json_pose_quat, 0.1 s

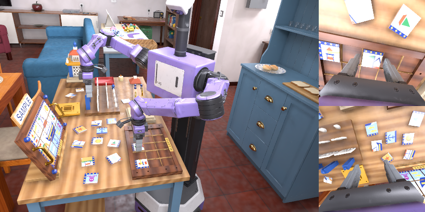R 422 -299 192, 0 0 -100, 54 84 0, 67. L 393 66 41, 0 0 -100, -52 -85 0, 67. Base. Camera 979 725 733, -65 -59 -48, -70 71 6
{"right": {"position": [0.422, -0.299, 0.192], "rotation": [0.001, -0.280, -0.960, -0.002], "gripper": 0.067}, "left": {"position": [0.393, 0.066, 0.041], "rotation": [0.001, 0.962, -0.273, 0.002], "gripper": 0.067}, "base": [0.000, 0.000, 0.000]}

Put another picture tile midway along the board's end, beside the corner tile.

{"right": {"position": [0.422, -0.300, 0.192], "rotation": [0.002, -0.280, -0.960, -0.001]}, "left": {"position": [0.433, 0.052, 0.053], "rotation": [0.001, 0.989, -0.150, 0.002]}}
